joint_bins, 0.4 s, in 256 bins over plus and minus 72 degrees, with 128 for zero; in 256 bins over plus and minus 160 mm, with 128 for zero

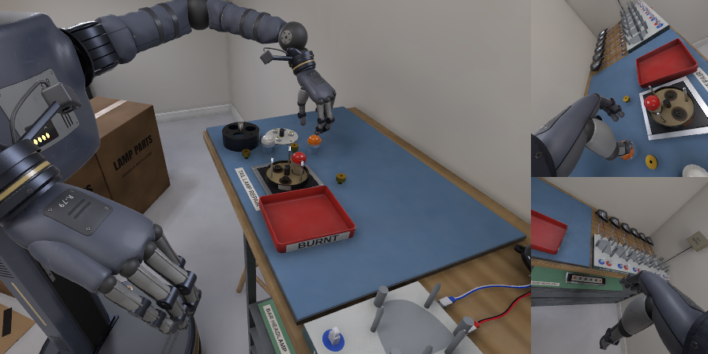R joints 69 70 -45 136 70 -95 58, 430 -262 208, 0 0 -100, 100 0 0, 96, tips 15 -12 123, 21 106 124, 4 106 125, -13 107 122, -28 104 102. L joints 108 63 -113 90 110 -48 -20, 588 317 128, 0 1 -100, -76 65 1, 44, tips 15 -17 125, 24 -76 126, 6 -76 125, -10 -40 66, -21 -39 59. Torso joints 692. Base. Camera 595 -430 497, -14 79 -59, 98 18 1

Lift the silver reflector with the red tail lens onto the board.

128 128 128 128 128 128 128 255 128 128 128 128 128 128 128 128 128 128 128 128 128 128 128 134 121 124 155 72 123 227 118 128 128 128 128 128 128 128 128 128 128 128 128 128 128 128 128 128 128 128
